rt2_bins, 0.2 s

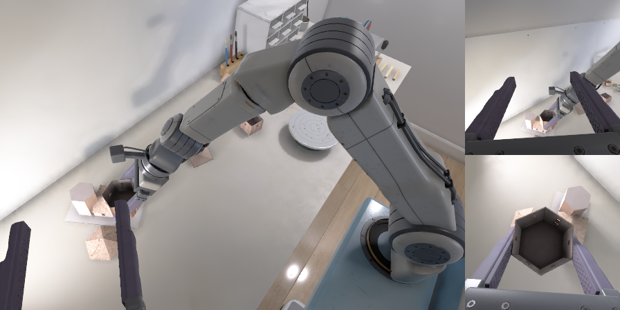R 796 45 897, 40 43 -81, 72 -69 -1, 69. L 615 185 1236, 80 -60 -7, -60 -80 4, 80. Camera 434 219 1530, 31 -54 -78, -80 -59 10

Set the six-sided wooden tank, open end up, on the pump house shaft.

0 156 134 127 127 127 112 48 128 128 128 128 128 128 0
